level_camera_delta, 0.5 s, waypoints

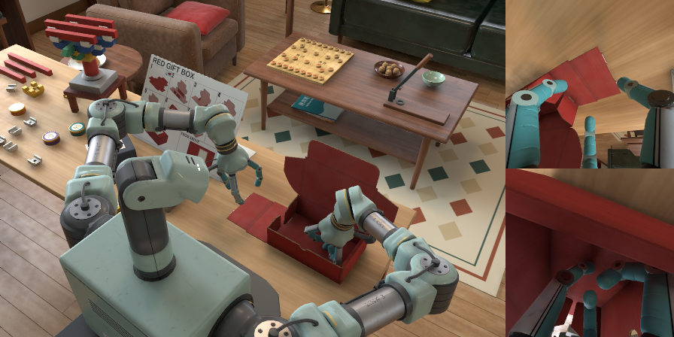R 206 1048 842, -13 96 24, -74 6 -66, 10, tips 0 1 146, 16 10 108, -16 10 109. L -29 965 985, 26 96 -9, -77 26 58, 81, tips 0 54 147, 40 -23 146, -40 -23 146. Base. Camera 1806, 0 67 74, 100 0 0

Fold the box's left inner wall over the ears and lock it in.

R500510499499500500509t500485506i500500500m500500500 L501505505498500501465t500480489i486508486m514508486
